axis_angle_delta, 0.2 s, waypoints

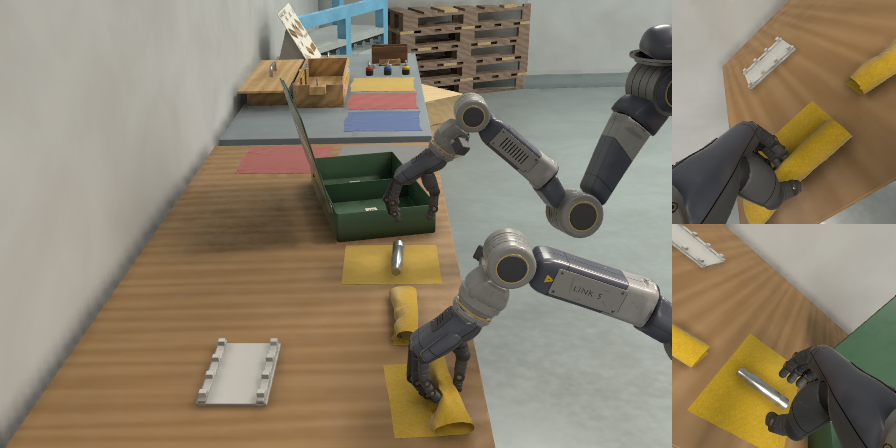R 575 -116 952, -1 0 -100, 100 0 -1, 50, tips 15 14 124, 21 79 126, 4 79 125, -12 80 122, -28 81 109. L 548 362 867, -12 0 -99, -99 2 12, 23, tips 18 -24 125, 20 -63 127, 4 -60 126, -12 -56 122, -28 -55 109. Base. Camera 621 1350 1542, 7 -92 -38, -100 -6 -4

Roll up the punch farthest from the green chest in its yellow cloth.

right position: 0.0 0.0 0.0; gripper: 5.0; thumb: 0.0 0.0 0.0; index: 0.0 0.0 0.0; middle: 0.0 0.0 0.0; ring: 0.0 0.0 0.0; little: 0.1 0.0 0.0
left position: 0.0 0.0 0.1; gripper: 0.7; thumb: 0.2 -4.1 -1.6; index: 0.0 2.5 -0.9; middle: 0.0 1.2 -0.4; ring: 0.0 0.5 -0.2; little: 0.0 0.0 0.0
base: 0.0 0.0 0.0
